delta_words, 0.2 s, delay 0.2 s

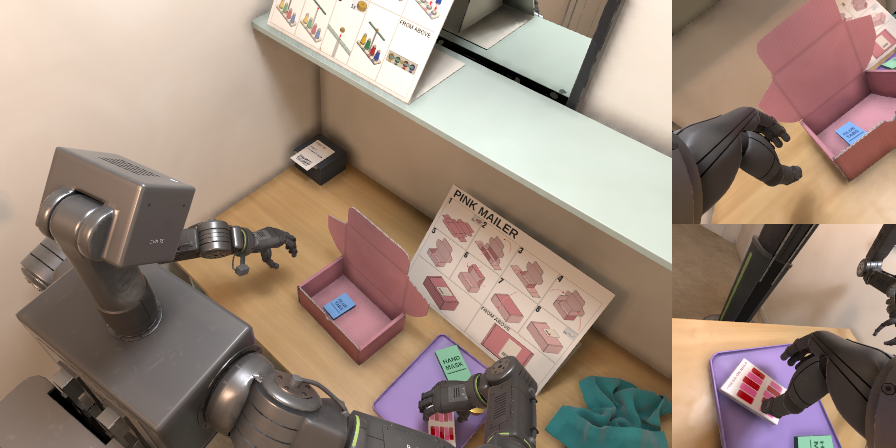R 222 1129 423, -1 100 0, -99 -1 11, 57, tips 12 4 105, 18 74 106, 3 74 105, -11 74 102, -22 75 92. L -125 1053 775, 30 95 5, -78 27 -56, 36, tips 12 -15 105, 18 -63 105, 3 -64 105, -10 -64 102, -23 -66 91. Base. Camera 2052, 0 77 64, 100 0 0

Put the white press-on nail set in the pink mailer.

R right 3 down 2 near 4 ccw 1 open 1t500500500i500500500m500500500r500500500l500502500 L right 0 close 1t500500500 B500500500
